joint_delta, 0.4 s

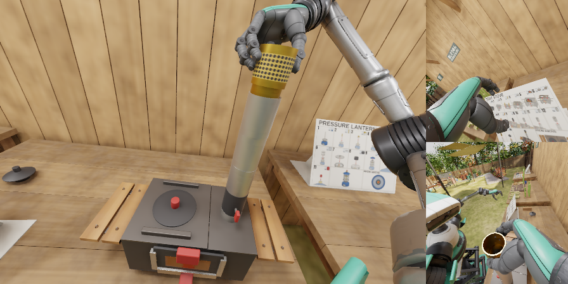R joints 132 67 -77 80 157 -107 6, 381 -271 554, -61 40 -68, 54 84 1, 48, tips 15 14 124, 24 77 125, 6 78 125, -10 43 56, -22 42 51. L joints 103 98 -71 117 73 -45 28, 558 419 376, 47 -1 -88, -88 0 -47, 66, tips 15 -6 124, 24 -87 125, 6 -87 125, -10 -40 66, -22 -39 60. Torso joints 149. Base. Head -31 17. Camera 195 -49 551, 71 -50 -49, -51 -85 13

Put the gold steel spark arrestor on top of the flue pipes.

R490510499521496508497485t503540488i498479495m500481495r500501500l500500500 L500500500500501500499500t500501500i500500501m501500500r500500500l500500500 B500500500
